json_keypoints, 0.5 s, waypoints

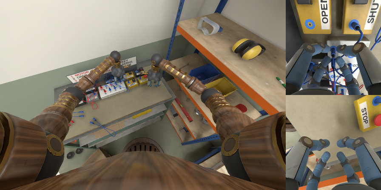R 666 -95 148, 0 0 -100, 71 -70 0, 34, tips 0 -27 179, 26 0 179, 0 27 178, -26 0 178. L 761 235 95, -1 8 -100, -37 -93 -7, 28, tips 0 24 179, 25 0 179, 1 -24 178, -24 -1 178. Base. Head 0 60. Camera 106 0 917, 50 0 -87, 0 -100 0
{"right": {"points": [665.8, -94.5, 267.9, 646.7, -75.4, 147.8, 685.3, -113.7, 147.9], "thumb": [0.0, -27.1, 179.3], "index": [26.3, 0.0, 178.9], "middle": [0.5, 26.8, 178.3], "ring": [-26.1, 0.1, 178.4]}, "left": {"points": [761.8, 225.5, 214.9, 751.7, 212.1, 93.6, 769.6, 257.0, 96.9], "thumb": [0.0, 24.0, 179.2], "index": [25.0, -0.4, 179.3], "middle": [0.8, -24.0, 178.2], "ring": [-23.9, -0.9, 178.4]}, "base": [0.0, 0.0, 0.000], "head": [-0.001, 1.047]}

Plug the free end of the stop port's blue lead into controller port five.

{"right": {"points": [666.1, -94.1, 267.3, 647.0, -75.0, 147.3, 685.5, -113.2, 147.4], "thumb": [0.0, -27.3, 179.6], "index": [25.8, 0.1, 178.7], "middle": [0.5, 26.9, 178.3], "ring": [-26.4, 0.1, 178.5]}, "left": {"points": [760.8, 236.7, 228.0, 752.4, 215.5, 107.9, 769.4, 258.4, 108.1], "thumb": [0.0, 22.6, 178.6], "index": [23.2, -0.2, 179.3], "middle": [0.6, -23.2, 178.9], "ring": [-26.0, -2.1, 179.2]}, "base": [0.0, -0.1, -0.001], "head": [0.001, 1.048]}
